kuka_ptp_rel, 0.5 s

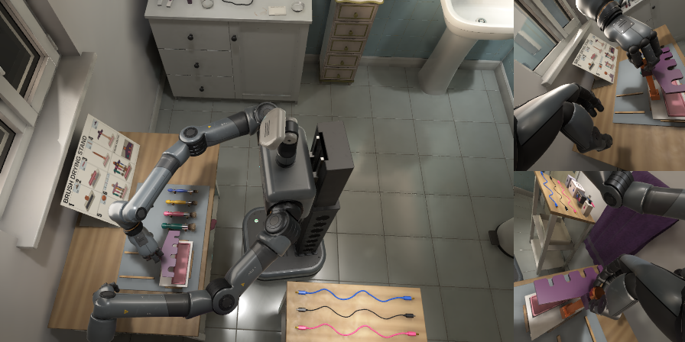R joints 92 8 -60 52 113 -78 -57, 546 204 233, 0 0 -100, -46 89 0, 23, tips 17 26 124, 25 65 125, 6 66 124, -13 40 66. L joints 60 55 -17 60 90 -97 -52, 661 374 277, -1 0 -100, -44 90 0, 46, tips 17 -15 124, 26 -78 125, 6 -78 125, -13 -40 66. Torso joints 601. Base. Camera 204 591 1597, -4 -44 -90, -99 10 -1

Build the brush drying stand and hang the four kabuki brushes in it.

R: PTP_REL {A1 -1.40, A2 3.99, A3 -1.62, A4 7.74, A5 -1.96, A6 5.40, A7 9.34}
R: GRIP(7.3)
R: SET_thumb({thumb_x 0.6, thumb_y 6.4, thumb_z -1.5})
R: SET_index({index_x -1.0, index_y -4.0, index_z -0.8})
R: SET_middle({middle_x 0.0, middle_y -2.6, middle_z -0.1})
R: SET_ring({ring_x -0.1, ring_y 0.0, ring_z -3.5})
L: PTP_REL {A1 -0.07, A2 0.02, A3 0.01, A4 0.27, A5 0.00, A6 0.02, A7 0.19}
L: GRIP(46.2)
